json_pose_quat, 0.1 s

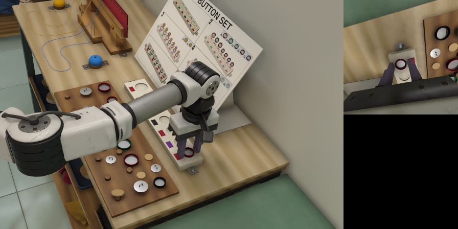R 844 28 33, 1 1 -100, -90 -45 -1, 36. Camera 716 -663 774, 8 74 -67, 100 -2 10
{"arm": {"position": [0.844, 0.028, 0.033], "rotation": [0.006, -0.850, 0.527, -0.002], "gripper": 0.036}}

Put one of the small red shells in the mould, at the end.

{"arm": {"position": [0.844, 0.028, 0.034], "rotation": [0.007, -0.850, 0.527, -0.002], "gripper": 0.044}}
